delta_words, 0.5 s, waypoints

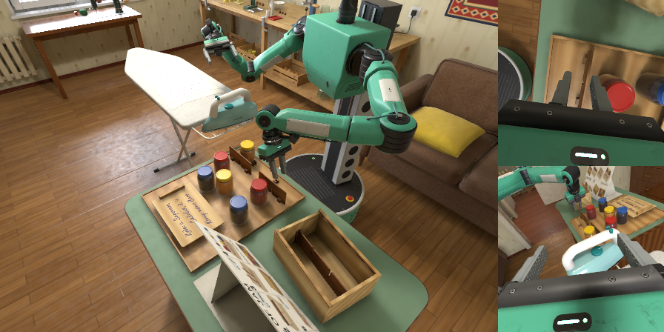R -119 479 1247, 32 28 -91, -95 10 -31, 110. L 104 685 723, 21 94 -27, -79 -1 -62, 30. Base. Camera 803, 0 67 74, 100 1 0

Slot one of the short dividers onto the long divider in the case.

R right 0 L left 10 down 45 near 13 tipaway 0 close 4 B500500500
